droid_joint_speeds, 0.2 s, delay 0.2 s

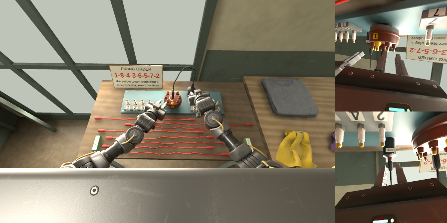R joints 15 11 -34 87 13 -45 11, 634 -161 141, 81 7 -58, -18 97 -13, 24. L joints 13 11 -50 86 16 -27 12, 572 29 129, 83 -37 -42, 45 88 12, 24. Torso joints 919. Base. Head 0 60. Camera 117 0 818, 50 0 -87, 0 -100 0

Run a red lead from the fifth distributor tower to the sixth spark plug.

[0.08, 0.06, -0.20, 0.09, -0.01, -0.50, -0.30, 0.78, 0.12, 0.28, 0.09, 0.24, -0.63, -0.69, 0.06, 0.78, 0.000, 0.000, 0.000, 0.00, 0.00, 0.00]
